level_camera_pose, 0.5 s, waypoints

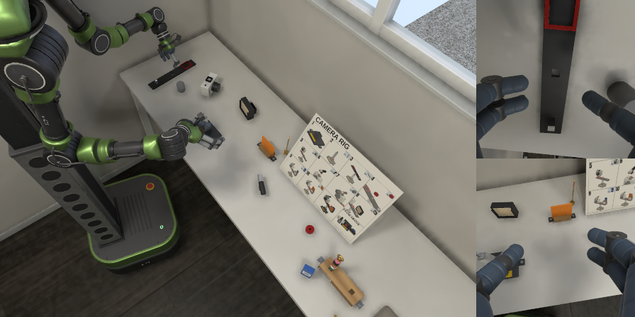R -88 1036 749, 65 64 40, 52 0 -85, 69, tips 0 -44 146, 12 42 147, -12 42 147. L -331 1249 1330, 0 100 0, 65 -1 -76, 53, tips 0 35 133, 12 -34 134, -12 -35 134. Base. Camera 2124, 0 85 53, 100 0 0
R478759437565564540552500415069t500500500i500500500m500500500 L417812582500600500565499424053t500500500i500500500m500500500 B500500500

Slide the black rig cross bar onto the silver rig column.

R478759437565564540552500415070t500500499 L417832582500600500566500425053
